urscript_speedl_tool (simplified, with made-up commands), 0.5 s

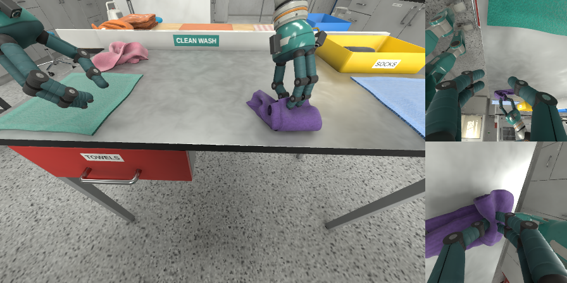R 182 188 294, 18 83 -52, 29 -55 -78, 5, tips 0 -18 146, 12 5 147, -12 4 148. L -222 134 249, 58 82 -2, 4 0 100, 41, tips 0 29 146, 12 -28 147, -12 -28 147. Base. Head -10 48. Camera 1036, 0 74 67, 100 0 0

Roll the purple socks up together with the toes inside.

right: speedl(in_tool([-0.001, -0.008, 0.000, -0.03, -0.01, 0.00]), a=5)
right: rq_move(255)
right: set_thumb([0.000, 0.000, 0.000])
right: set_index([0.000, 0.000, 0.000])
right: set_middle([0.000, 0.000, 0.000])
left: speedl(in_tool([0.000, 0.000, 0.000, 0.00, 0.00, 0.00]), a=5)
left: rq_move(173)
left: set_thumb([0.000, 0.000, 0.000])
left: set_index([0.000, 0.000, 0.000])
left: set_middle([0.000, 0.000, 0.000])
set_base([0.000, 0.000, 0.000])
set_head([0.00, 0.00])
